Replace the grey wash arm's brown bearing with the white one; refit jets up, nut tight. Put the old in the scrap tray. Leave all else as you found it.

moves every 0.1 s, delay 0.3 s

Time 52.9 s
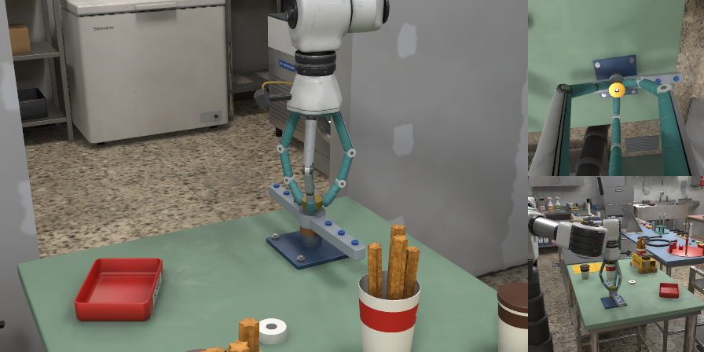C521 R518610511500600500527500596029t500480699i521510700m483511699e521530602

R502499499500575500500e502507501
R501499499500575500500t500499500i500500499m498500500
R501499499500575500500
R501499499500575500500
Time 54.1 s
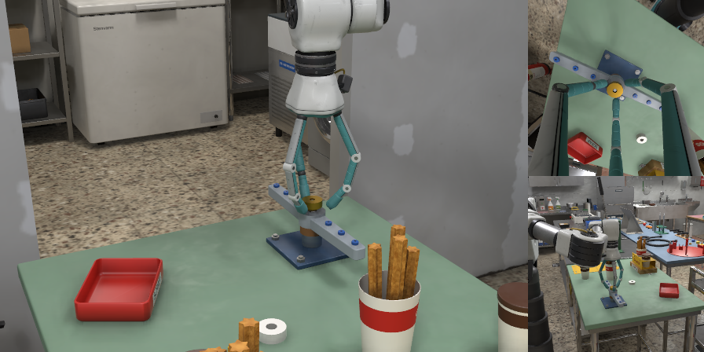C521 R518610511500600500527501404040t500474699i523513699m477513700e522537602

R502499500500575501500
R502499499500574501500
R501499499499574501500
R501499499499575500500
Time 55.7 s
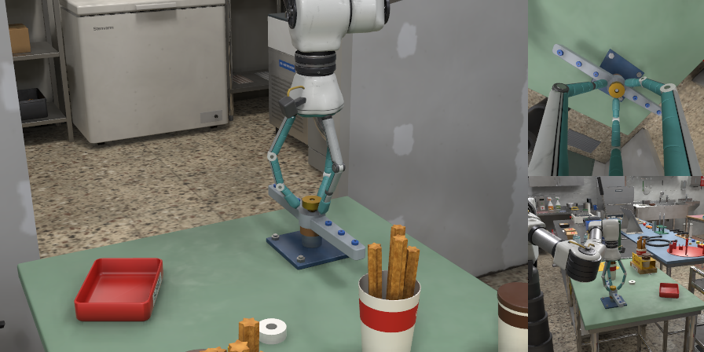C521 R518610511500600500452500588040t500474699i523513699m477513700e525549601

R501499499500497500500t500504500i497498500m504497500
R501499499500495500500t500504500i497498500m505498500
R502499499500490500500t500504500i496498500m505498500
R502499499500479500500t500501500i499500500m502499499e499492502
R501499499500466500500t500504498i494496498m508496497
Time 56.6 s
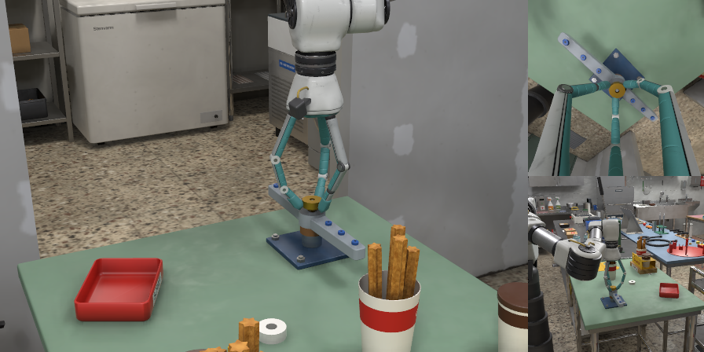C521 R518610511500600500433500574027t500481699i518512699m482508700e524547601

R501498498500425500500m516495495e498488503
R501498498500425500500i489491496m516496495
R501498498500425500500
R502498498500425500500
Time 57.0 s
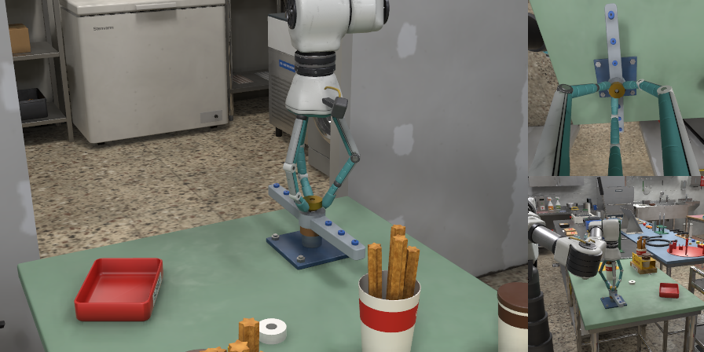C521 R518610511500600500400500504025t500483698i516512699m482507699e524544602

R502498498500425500500
R502498497500425500500i490491496m517497495e498487502
R502498497500425500500
R503498497500425500500
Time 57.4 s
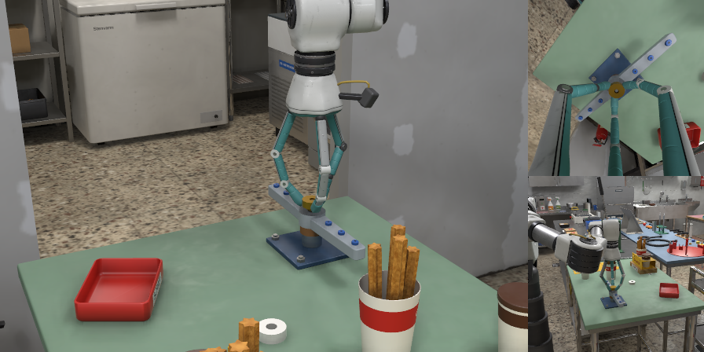C521 R518610511500600500434500425025t500482698i516511699m482507699e523541602

R503498498500425500500
R503498498501425500500
R503498498501425500500
R504498498501425500500
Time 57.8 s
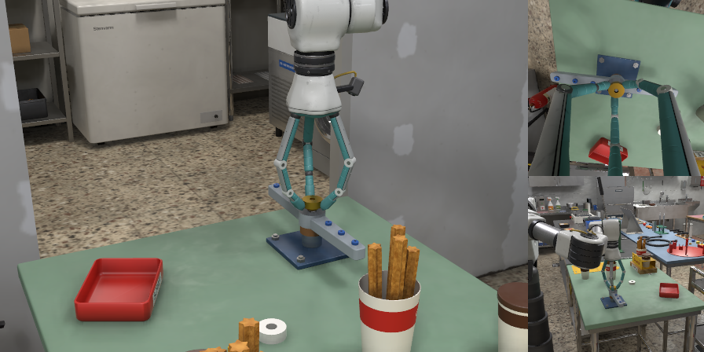C521 R517610511499600500518500402025t500481698i517510699m483506699e522537602

R503498499500425499500t500510497i488493496m516499495e500489504
R503498499500425499500
R503498500500425499500
R503498500501425500500i487494496m514497496
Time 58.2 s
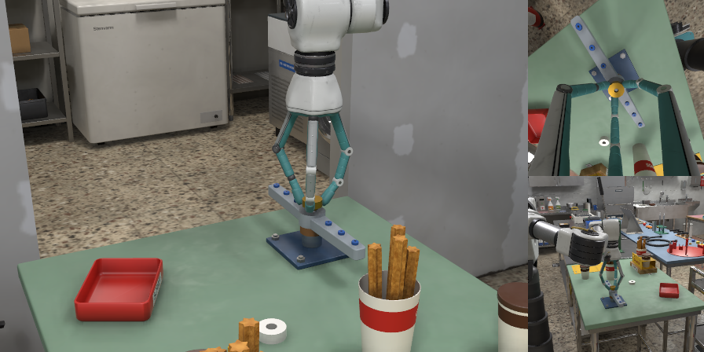C521 R517610511499600501588501452025t500481699i518509699m484506699e521535601

R503498500500425500500
R503498500500425500500e500490502
R502498500500425500500
R502498500500429500500
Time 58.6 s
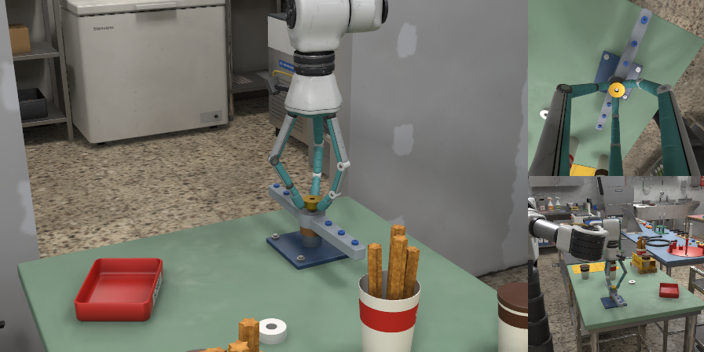C521 R518610511500600500592500539025t500482698i518510699m484507699e521532601

R502498500500450500500
R501498500500474500500
Rt500504499i490495497m510498497
hold
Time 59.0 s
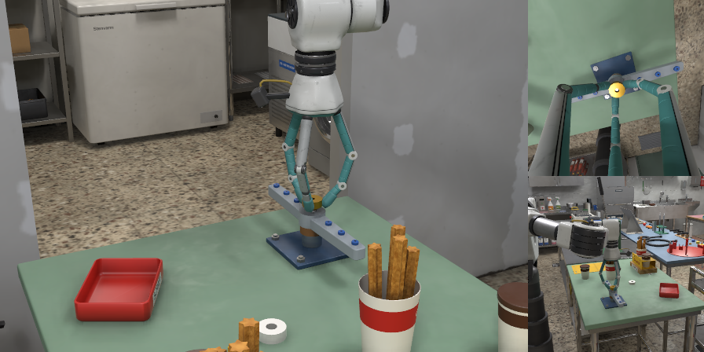C521 R518610511500600500528500596025t500482698i518511699m484508699e520529601

hold
hold
hold
R501499500500504500500t500503500i495497499m505499499
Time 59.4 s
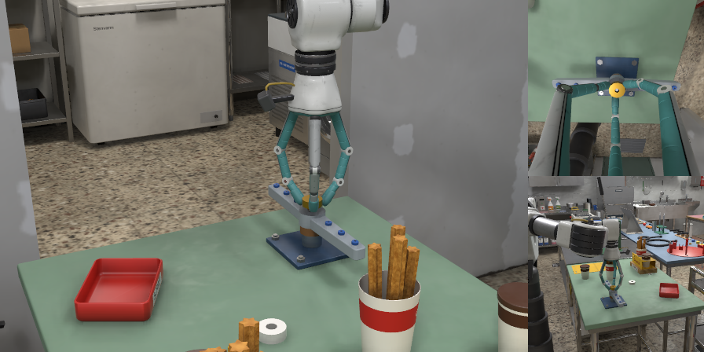C521 R518610511500600500505500600025t500482698i518511699m484508699e520528602

R501499500500510500500t500499500i500500501m501500500
R501499499500522500500i501501500m499500500
R501499499500536500500t500499500i501501500m499501500
R501499499500552501500t500498500i501502500m498501500
R501498499500564501500t500498500i502502500m498501500e502505503
R502499499500571500500t500497499i503502499m497502499
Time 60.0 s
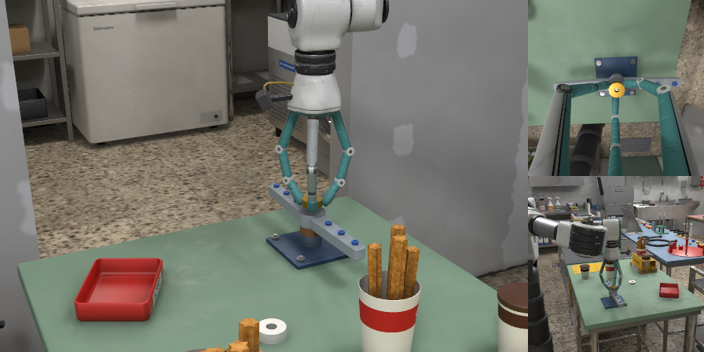C521 R518610511500600500516500599028t500480699i519511700m483508700e520529602

R502499499500574500500t500498500i502501500m497502500
R502499499500575500500t500498501i501500500m497502500e502506502
R501499499500575500500t500498501m498502500
R502499499500574500500t500498500
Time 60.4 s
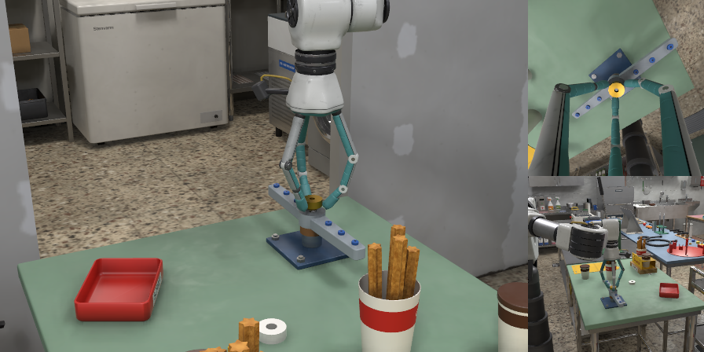C521 R518609511499600500576500565034t500477699i522513700m480510699e521531602

R502499500500574500500
R501499500500575500500t500499500
R501499500500575500500e503508503
R501499499500575500500
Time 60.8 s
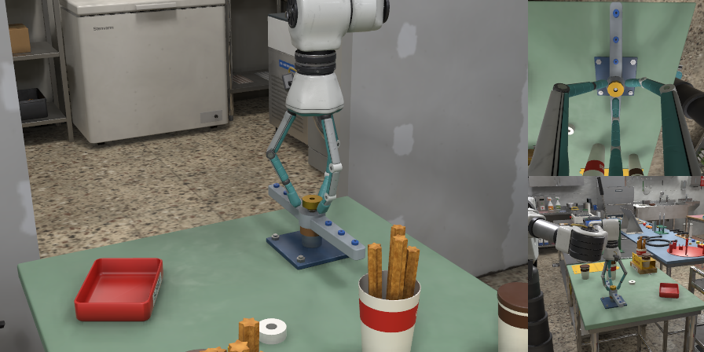C521 R518610511500600500598500482039t500475699i523513700m477512699e521533602

R501499499500575501500
R501499499500575501500e502505502
R501499499500575500500
R501499499500574500500
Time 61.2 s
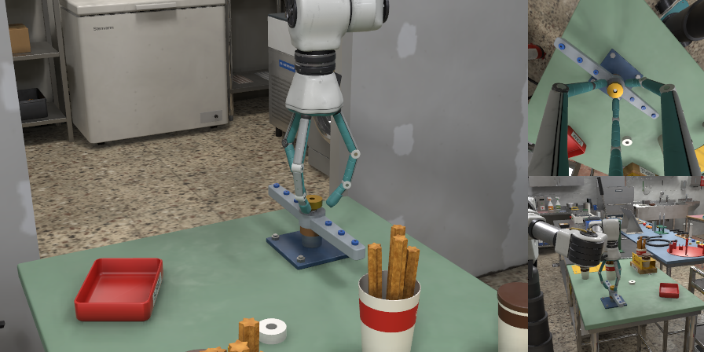C521 R518610511500600500547500412040t500474699i523513700m477513699e522537602

R502499499500574500500
R502499499500575500500
R502499499500575500500
R501499500500575501500e504509503
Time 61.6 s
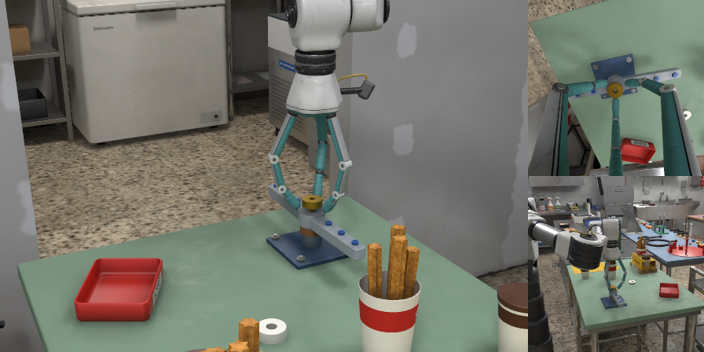C521 R518610511500600500461500408040t500474699i523513700m477513699e522539602

R501499500500575501500
R501499499500575501500
R501499499500575500500e503507502
R501499499500574500500
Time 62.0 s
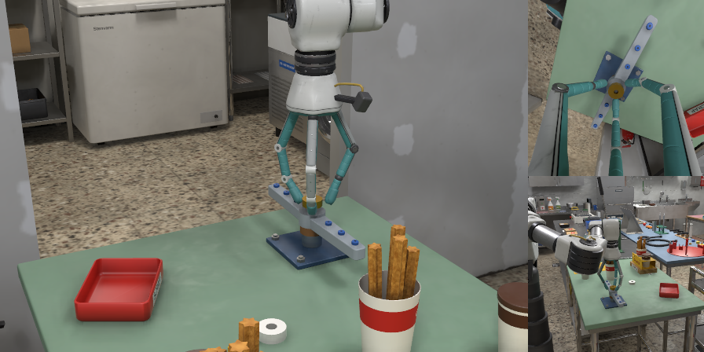C521 R518610511500600501404500473040t500474699i523513700m477513699e523543601

R501498499500570501500
R502498499500550501500
hold
hold
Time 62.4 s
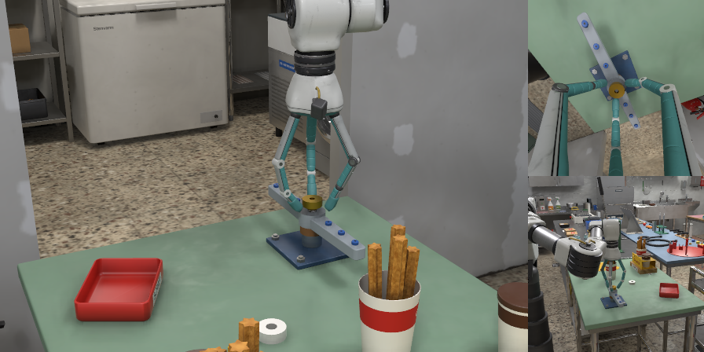C521 R518610511500600501419500558040t500474699i523513700m477513699e524546601

R501499499
hold
R501499499500500500500t500502500i497498500m502499500
Rt500504500i495497500m504498500
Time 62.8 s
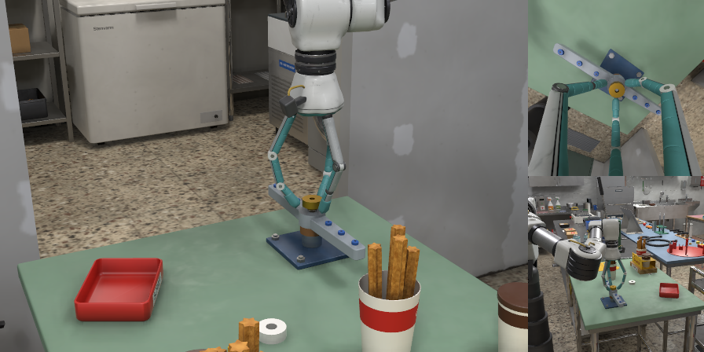C521 R518609511500600501451499587040t500474699i523513700m477513699e524548601

Rt500504500
R501499499500499500500t500504500i495497500m504498500
R502499499500497500500t500504500i495497499m504498500
R502499500500494500500t500504500i500500499m504498500
R502499500500490500500t500504500m500501500
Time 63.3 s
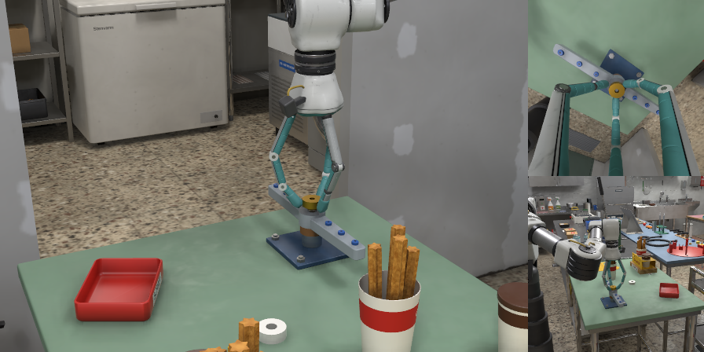C521 R518609511500600501451499587031t500478699i519511700m481511699e524548601

R502499500500479500500t500503499i493495498m504498499
R501499499500466500500t500506498i486492496m509495497
R501499499500450500500m510495497
R501499499500437500500t500506498i489492497e498488503
